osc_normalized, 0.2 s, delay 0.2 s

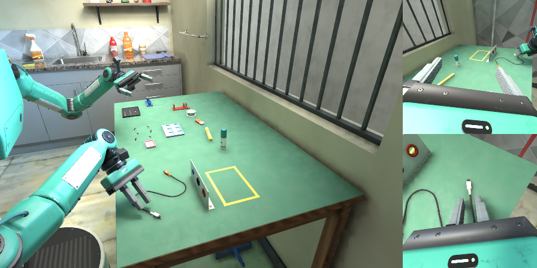R 482 -386 852, 39 -53 -75, -80 -60 0, 22. L 595 103 1057, 46 -88 -9, -86 -41 -31, 110. Camera 436 -933 1338, 35 82 -45, 92 -40 -2

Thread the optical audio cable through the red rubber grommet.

[0.001, -0.005, -0.017, 0.000, 0.000, 0.000, 0.60, 0.000, 0.000, 0.000, 0.000, 0.000, 0.000, -1.00]
